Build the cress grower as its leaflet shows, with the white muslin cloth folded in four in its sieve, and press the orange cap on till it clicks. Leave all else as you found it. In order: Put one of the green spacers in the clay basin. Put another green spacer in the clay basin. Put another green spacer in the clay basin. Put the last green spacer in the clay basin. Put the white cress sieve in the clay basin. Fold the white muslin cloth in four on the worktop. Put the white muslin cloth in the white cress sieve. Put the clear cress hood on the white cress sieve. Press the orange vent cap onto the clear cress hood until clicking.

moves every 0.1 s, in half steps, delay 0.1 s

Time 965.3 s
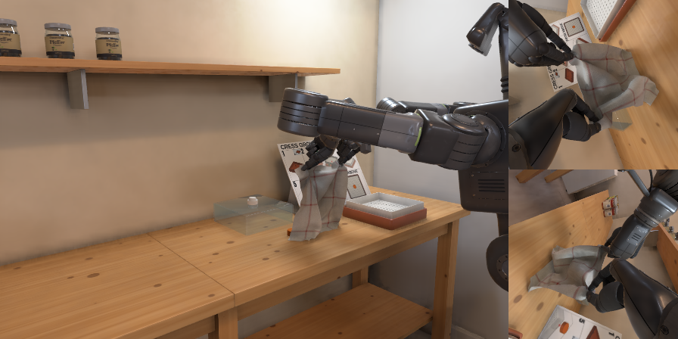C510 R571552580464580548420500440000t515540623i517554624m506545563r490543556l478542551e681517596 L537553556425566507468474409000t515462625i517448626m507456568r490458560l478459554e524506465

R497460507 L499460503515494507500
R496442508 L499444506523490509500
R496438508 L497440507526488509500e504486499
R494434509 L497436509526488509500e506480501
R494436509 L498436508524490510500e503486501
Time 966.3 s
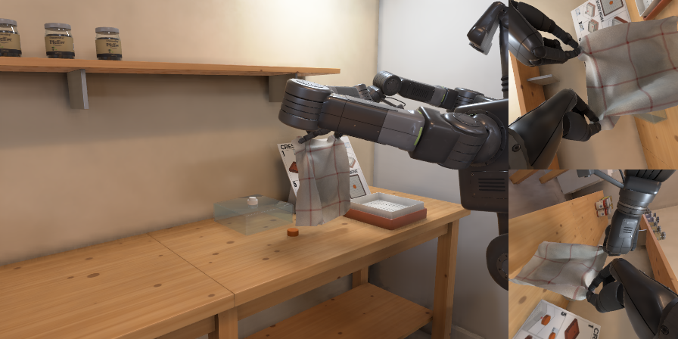C510 R568530584464580548420500440000t515540623i517554624m506545563r490543556l478542551e678507593 L535531559418555515482500402000t515462625i517448626m507456568r490458560l478459554e525502465

hold
hold
hold
hold
hold
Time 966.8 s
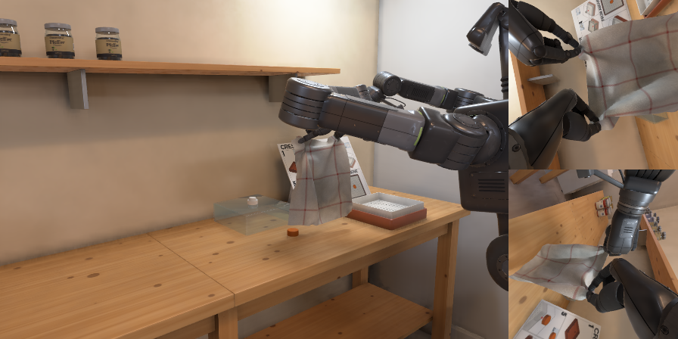C510 R568531584464580548420500440000t515540623i517554624m506545563r490543556l478542551e678507593 L535531559417554515483501402000t515462625i517448626m507456568r490458560l478459554e525501465

hold
hold
hold
hold
hold
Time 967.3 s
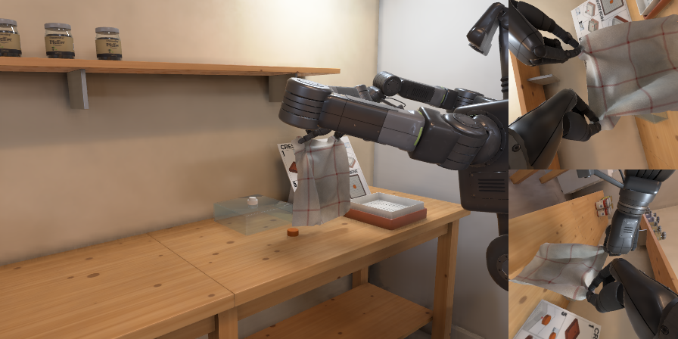C510 R568531584464580548420500440000t515540623i517554624m506545563r490543556l478542551e678507593 L535531559417554515483500402000t515462625i517448626m507456568r490458560l478459554e525501465

hold
hold
hold
hold
hold
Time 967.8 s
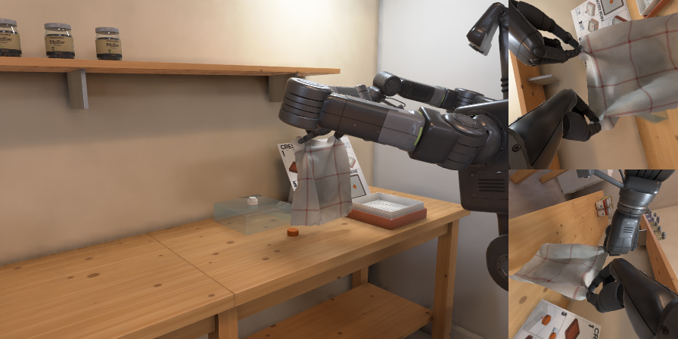C510 R568531584464580548420500440000t515540623i517554624m506545563r490543556l478542551e678507593 L535531559417554515483500402000t515462625i517448626m507456568r490458560l478459554e525501465

hold
hold
hold
hold
hold
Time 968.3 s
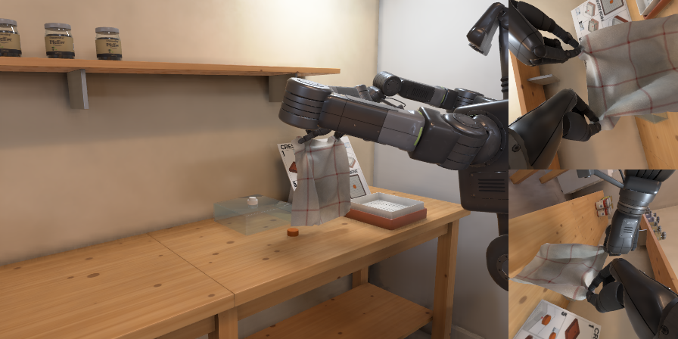C510 R568531584464580548420500440000t515540623i517554624m506545563r490543556l478542551e678507593 L535531559417554515483500402000t515462625i517448626m507456568r490458560l478459554e525501465

hold
hold
hold
hold
hold
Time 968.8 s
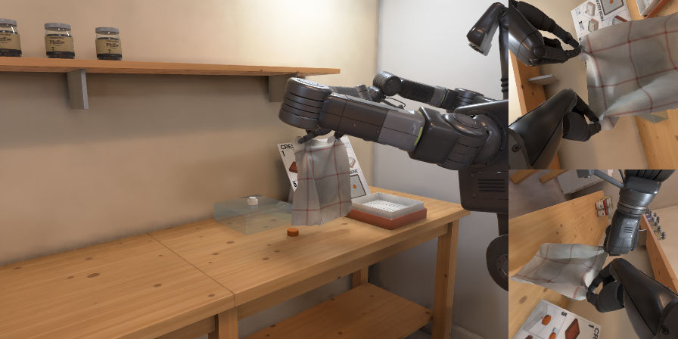C510 R568531584464580548420500440000t515540623i517554624m506545563r490543556l478542551e678507593 L535531559417554515483500402000t515462625i517448626m507456568r490458560l478459554e525501465

hold
hold
hold
hold
hold
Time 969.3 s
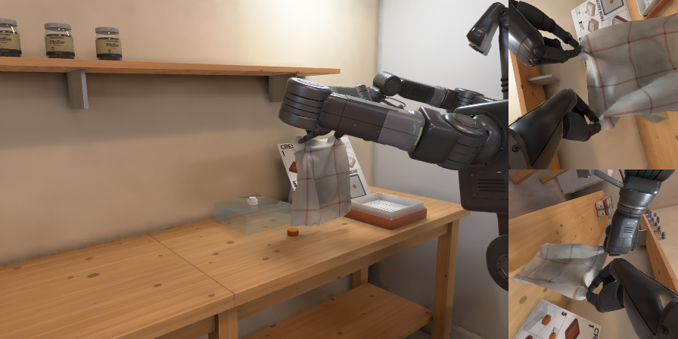C510 R568531584464580548420500440000t515540623i517554624m506545563r490543556l478542551e678507593 L535531559417554515483500402000t515462625i517448626m507456568r490458560l478459554e525501465

hold
hold
hold
hold
hold
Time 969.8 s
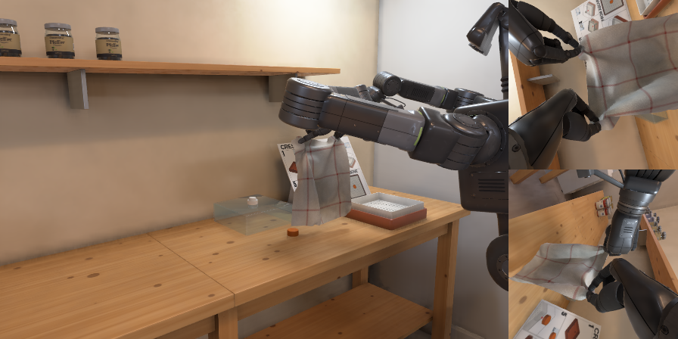C510 R568531584464580548420500440000t515540623i517554624m506545563r490543556l478542551e678507593 L535531559417554515483500402000t515462625i517448626m507456568r490458560l478459554e525501465

hold
hold
hold
hold
hold
hold
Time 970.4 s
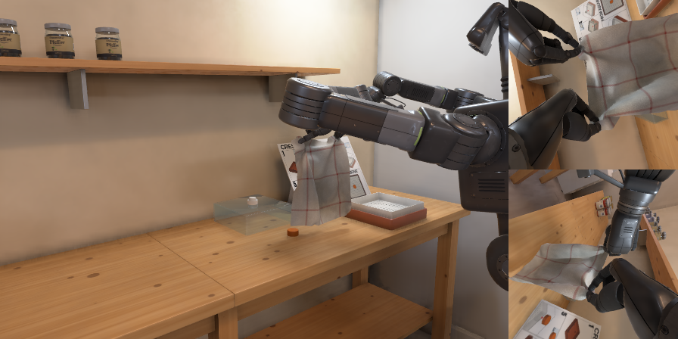C510 R568531584464580548420500440000t515540623i517554624m506545563r490543556l478542551e678507593 L535531559417554515483500402000t515462625i517448626m507456568r490458560l478459554e525501465

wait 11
B501501503
B504503514
B509506529
B513510545
L497500499 B517514557
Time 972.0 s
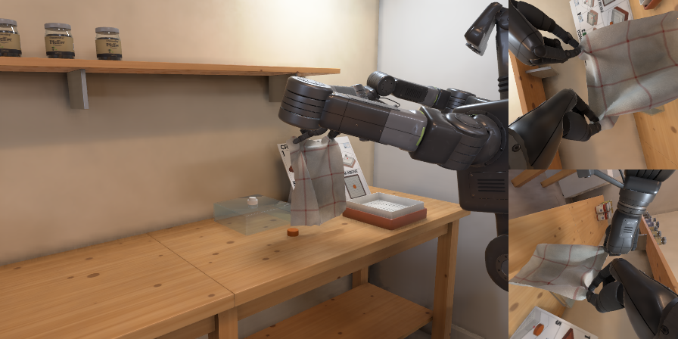C510 R560530580461580546424500435000t515540623i517554624m506545563r490543556l478542551e671507595 L528531553416554510488500401000t515462625i517448626m507456568r490458560l478459554e523501460

B519516566
B521517570
B520516570
B519515566
B516513557
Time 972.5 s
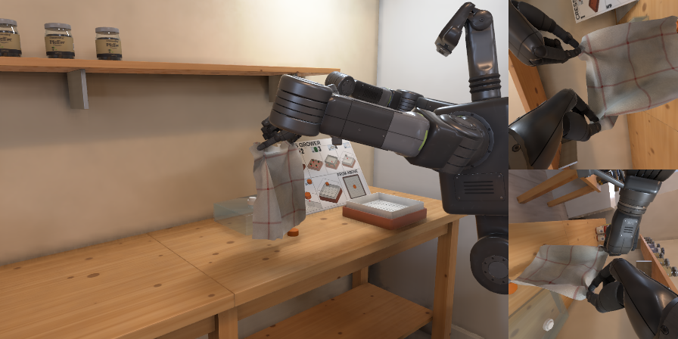C510 R524531556451580535442500418000t515540623i517554624m506545563r490543556l478542551e630507598 L500531522417554489513500401000t515462625i517448626m507456568r490458560l478459554e519501432

B513511545
B509507531
B505503515
hold
hold
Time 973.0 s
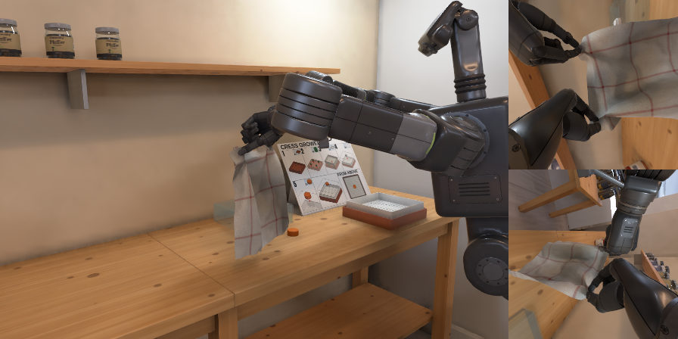C510 R509531541447580529452500412000t515540623i517554624m506545563r490543556l478542551e605507596 L489531505419554479525501403000t515462625i517448626m507456568r490458560l478459554e520501415

hold
hold
hold
hold
hold
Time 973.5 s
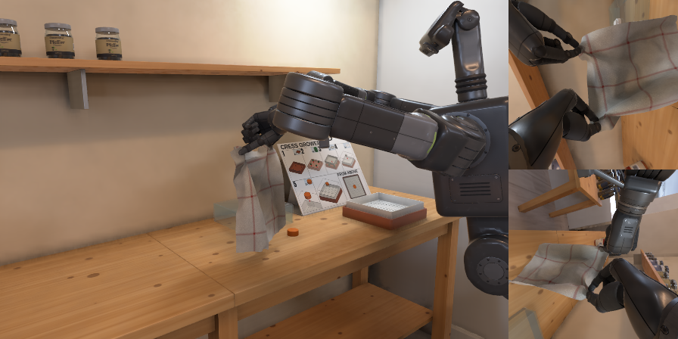C510 R510531541447580529452500412000t515540623i517554624m506545563r490543556l478542551e605507596 L490531505419554479525500403000t515462625i517448626m507456568r490458560l478459554e520501415

R504496501
hold
hold
hold
hold
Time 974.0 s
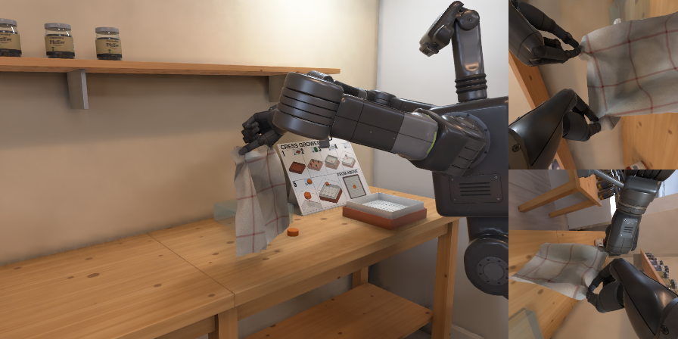C510 R510531541447580529452500412000t515540623i517554624m506545563r490543556l478542551e605507596 L490531505419554479525500403000t515462625i517448626m507456568r490458560l478459554e520501415

hold
hold
hold
hold
hold
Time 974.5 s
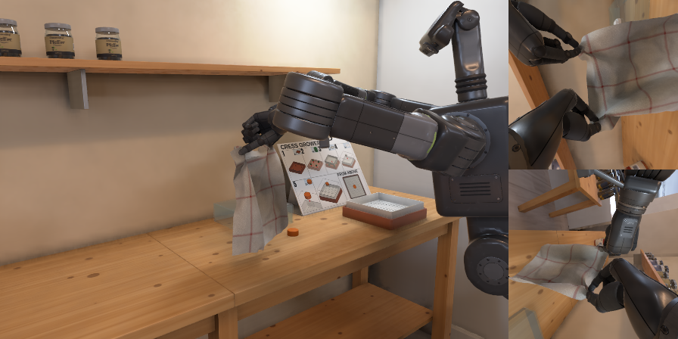C510 R510531541447580529452500412000t515540623i517554624m506545563r490543556l478542551e605507596 L490531505419554479525500403000t515462625i517448626m507456568r490458560l478459554e520501415

hold
hold
hold
hold
hold
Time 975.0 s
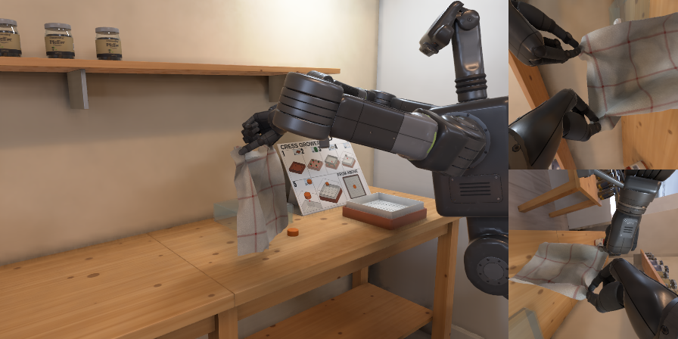C510 R510531541447580529452500412000t515540623i517554624m506545563r490543556l478542551e605507596 L490531505419554479525500403000t515462625i517448626m507456568r490458560l478459554e520501415

hold
hold
hold
hold
hold
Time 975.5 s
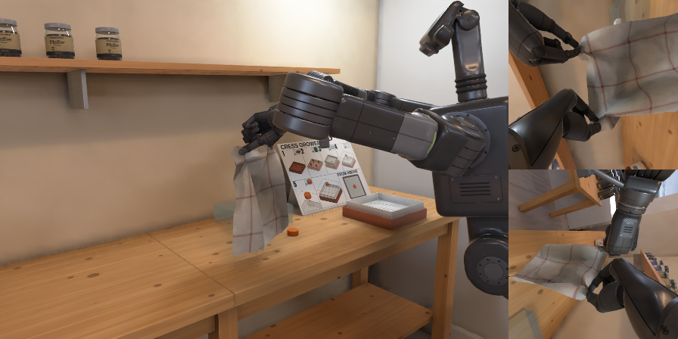C510 R510531542447580529452500412000t515540623i517554624m506545563r490543556l478542551e605507596 L490531505419554479525500403000t515462625i517448626m507456568r490458560l478459554e520501415

hold
hold
hold
hold
hold
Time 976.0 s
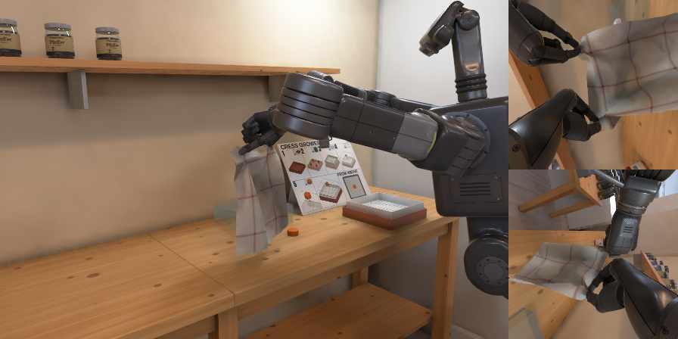C510 R510531542447580529452500412000t515540623i517554624m506545563r490543556l478542551e605507596 L490531505419554479525500403000t515462625i517448626m507456568r490458560l478459554e520501415

hold
hold
hold
hold
hold
